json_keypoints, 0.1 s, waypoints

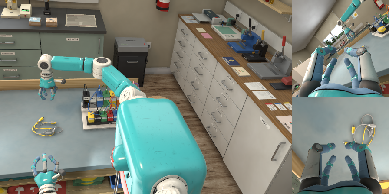R 415 -652 146, -1 0 -100, 84 54 0, 39, tips 0 -26 123, 26 0 123, 0 26 123, -26 0 123. L 418 -150 184, 8 -96 26, -100 -8 1, 30, tips 0 22 123, 22 0 123, 0 -22 123, -22 0 123. Base. Camera 324 747 1123, -26 -78 -56, -96 24 12
{"right": {"points": [416.1, -652.3, 265.8, 390.8, -668.1, 145.9, 440.2, -636.4, 145.7], "thumb": [0.0, -25.9, 123.1], "index": [25.5, 0.0, 122.9], "middle": [0.0, 26.2, 123.2], "ring": [-25.5, 0.0, 123.1]}, "left": {"points": [408.3, -34.7, 152.7, 393.3, -152.3, 183.8, 443.3, -148.1, 183.3], "thumb": [0.0, 21.8, 122.9], "index": [21.9, 0.0, 123.1], "middle": [0.0, -21.7, 123.2], "ring": [-22.1, 0.0, 122.9]}, "base": [0.0, 0.0, 0.000]}

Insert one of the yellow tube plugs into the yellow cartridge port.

{"right": {"points": [441.7, -635.3, 235.6, 425.0, -660.1, 115.7, 456.8, -610.6, 115.5], "thumb": [0.0, -26.0, 123.1], "index": [25.6, 0.0, 122.9], "middle": [0.0, 27.5, 123.5], "ring": [-26.3, 0.0, 123.2]}, "left": {"points": [407.9, -34.7, 153.0, 393.6, -152.6, 183.5, 443.4, -148.0, 183.4], "thumb": [0.0, 21.4, 122.9], "index": [21.7, 0.0, 123.0], "middle": [0.0, -21.0, 123.4], "ring": [-21.9, 0.0, 123.5]}, "base": [0.2, 0.0, 0.000]}
